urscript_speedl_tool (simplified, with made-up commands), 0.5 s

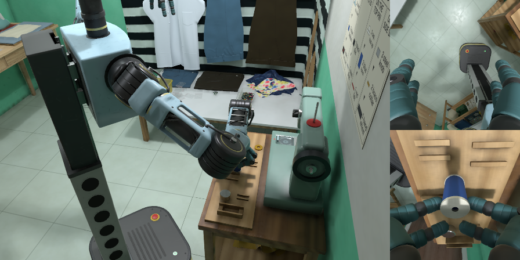R 106 773 811, -6 98 -21, 96 0 -27, 25, tips 19 -21 108, 19 21 109, -19 13 106, -19 -16 106. L -154 344 1309, 0 100 0, 48 0 -88, 112, tips 19 66 131, 19 -66 131, -19 -66 131, -19 66 131. Base. Camera 819, -3 59 80, 100 5 0

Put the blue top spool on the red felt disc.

right: speedl(in_tool([-0.009, 0.003, -0.033, -0.01, 0.00, -0.03]), a=5)
right: rq_move(232)
right: set_thumb([0.000, 0.005, -0.001])
right: set_index([0.000, -0.002, -0.001])
right: set_middle([0.000, -0.002, 0.000])
right: set_ring([0.000, 0.003, 0.001])
left: speedl(in_tool([0.000, 0.000, 0.000, 0.00, 0.00, 0.00]), a=5)
left: rq_move(0)
left: set_thumb([0.000, 0.000, 0.000])
left: set_index([0.000, 0.000, 0.000])
left: set_middle([0.000, 0.000, 0.000])
left: set_ring([0.000, 0.000, 0.000])
set_base([0.000, 0.000, 0.000])
